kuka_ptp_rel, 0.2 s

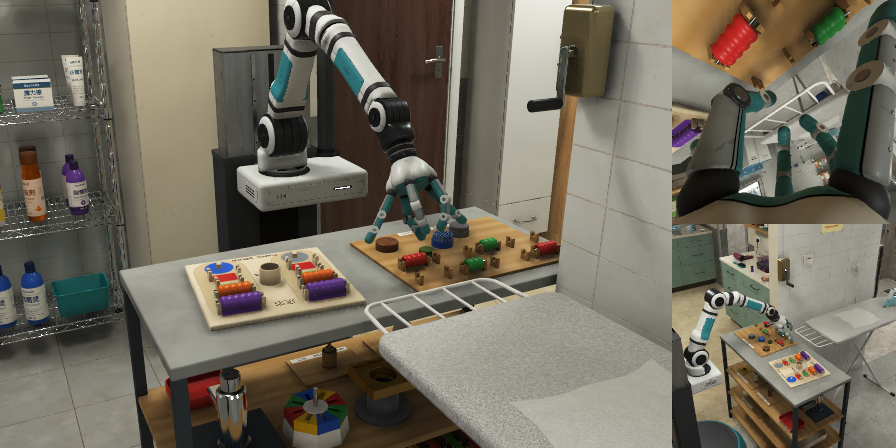R joints -4 20 101 -2 22 7, 734 42 112, 60 2 -80, 80 -3 60, 41, tips 0 -29 147, 109 -36 132, 17 23 147, -17 23 147, -112 -36 130. Torso joints 529. Base. Camera 1829 -682 598, -85 40 -34, 43 90 0

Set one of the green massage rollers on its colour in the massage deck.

PTP_REL {A1 -3.14, A2 5.30, A3 -9.95, A4 0.42, A5 12.45, A6 1.72}
GRIP(41.3)
SET_index({index_x 1.7, index_y -0.6, index_z -1.7})
